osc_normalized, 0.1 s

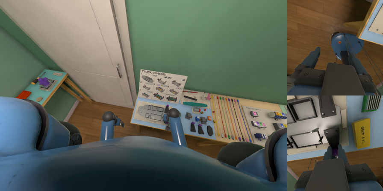R 334 -173 875, 0 0 -100, -8 -100 0, 21. L 255 250 904, 0 0 -100, 0 -100 0, 94. Base. Camera 96 7 1727, 49 5 -87, 11 -99 0

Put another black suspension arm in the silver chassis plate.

[0.001, 0.000, -0.007, 0.000, 0.000, 0.000, 1.00, 0.000, 0.000, 0.000, 0.000, 0.000, 0.000, -1.00, 0.000, 0.000, 0.000]
